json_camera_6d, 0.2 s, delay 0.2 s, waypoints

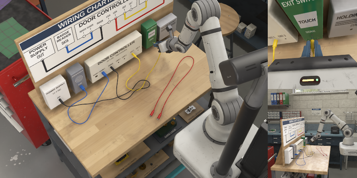R 126 -246 1927, -53 -11 84, 78 -46 43, 11. Base. Camera 1517, -3 -58 -81
{"arm": {"position": [0.126, -0.246, 1.927], "rotation": [-0.343, -0.881, -0.327, 0.775, -0.462, 0.431], "gripper": 0.011}, "base": [0.000, 0.000, 0.000]}

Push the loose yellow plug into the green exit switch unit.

{"arm": {"position": [0.120, -0.251, 1.930], "rotation": [-0.341, -0.882, -0.324, 0.777, -0.459, 0.431], "gripper": 0.000}, "base": [0.000, 0.000, 0.000]}
